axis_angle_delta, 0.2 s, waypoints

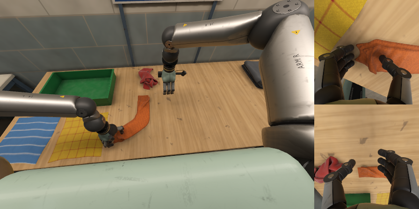R 570 -108 145, 0 -1 -100, -100 -2 0, 55, tips 0 -37 145, 23 36 147, 0 35 147, -23 36 147. L 321 226 19, 2 -2 -100, 60 -80 3, 62, tips 0 41 145, 23 -38 146, 0 -39 146, -23 -39 146. Base. Head -5 57. Camera 124 -5 650, 54 -5 -84, -9 -100 0

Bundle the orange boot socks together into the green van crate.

right position: 0.0 0.0 0.0; gripper: 5.5; thumb: 0.0 0.0 0.0; index: 0.0 0.0 0.0; middle: 0.0 0.0 0.0; ring: 0.0 -0.1 0.0
left position: 0.2 -0.2 -0.3; rotation: -0.59 -0.81 0.04 0.2; gripper: 4.9; thumb: 0.0 -1.0 -0.1; index: 0.0 0.5 0.0; middle: 0.0 0.5 0.0; ring: 0.0 0.5 0.0
base: 0.0 0.0 0.0
head: 0.1 0.0
